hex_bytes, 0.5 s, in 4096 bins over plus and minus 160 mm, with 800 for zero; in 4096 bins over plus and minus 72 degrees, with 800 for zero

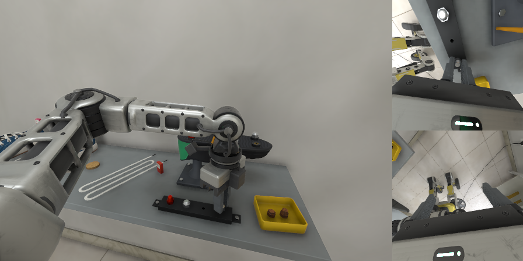R 371 11 -41, 0 100 0, 81 0 -59, 110. L 62 314 315, 0 100 0, 68 0 73, 16. Base. Head 36 21. Camera 354, 0 36 93, 100 0 0

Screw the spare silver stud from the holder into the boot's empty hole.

8008008008008008000007F98DD40D7FD800502FFA800800800800800
